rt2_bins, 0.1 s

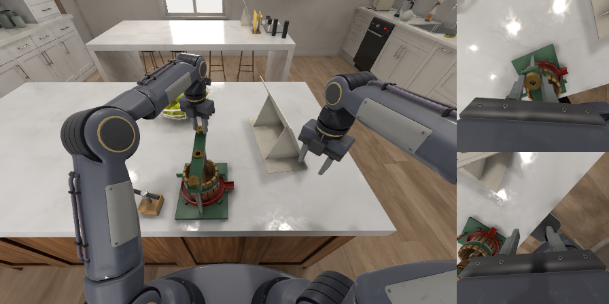R 381 -239 278, 0 0 -100, -72 -70 0, 53. L 582 104 243, 0 0 -100, -45 -89 0, 32. Base. Head 0 47. Camera 53 -1 682, 68 0 -73, 0 -100 0

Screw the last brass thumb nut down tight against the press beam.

0 128 128 128 128 128 128 131 128 128 128 128 128 83 255 128 128 128 128 128
